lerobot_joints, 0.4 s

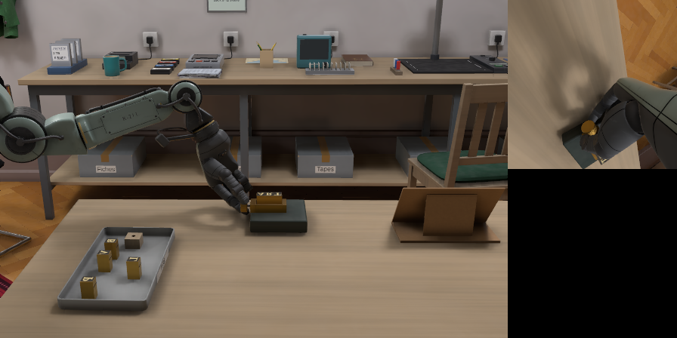R joints -17 31 74 -14 -79 -100, 761 105 43, 61 -60 -51, 0 64 -76, 13, tips 20 33 149, 21 78 150, 8 53 90, -13 48 80. Torso joints 613. Base. Camera 825 -1101 550, -3 94 -33, 100 3 -1
{"j1.pos": -17.3, "j2.pos": 31.3, "j3.pos": 74.4, "j4.pos": -13.9, "j5.pos": -79.2, "j6.pos": -100.1, "grip.pos": 11, "thumb_x.pos": 19.6, "thumb_y.pos": 33.1, "thumb_z.pos": 148.6, "index_x.pos": 20.8, "index_y.pos": 78.3, "index_z.pos": 150.4, "middle_x.pos": 8.0, "middle_y.pos": 52.6, "middle_z.pos": 89.6, "ring_x.pos": -13.3, "ring_y.pos": 48.4, "ring_z.pos": 79.8, "t1.pos": 612.8, "forward.pos": 0.0, "left.pos": 0.0, "turn_left.pos": 0.0}

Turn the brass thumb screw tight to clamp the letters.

{"j1.pos": -15.7, "j2.pos": 30.8, "j3.pos": 76.3, "j4.pos": -9.2, "j5.pos": -79.2, "j6.pos": -100.5, "grip.pos": 0, "thumb_x.pos": 20.5, "thumb_y.pos": 45.5, "thumb_z.pos": 145.8, "index_x.pos": 22.9, "index_y.pos": 64.6, "index_z.pos": 146.8, "middle_x.pos": 8.0, "middle_y.pos": 51.7, "middle_z.pos": 85.6, "ring_x.pos": -13.3, "ring_y.pos": 48.4, "ring_z.pos": 75.8, "t1.pos": 612.8, "forward.pos": 0.2, "left.pos": 0.0, "turn_left.pos": 0.0}
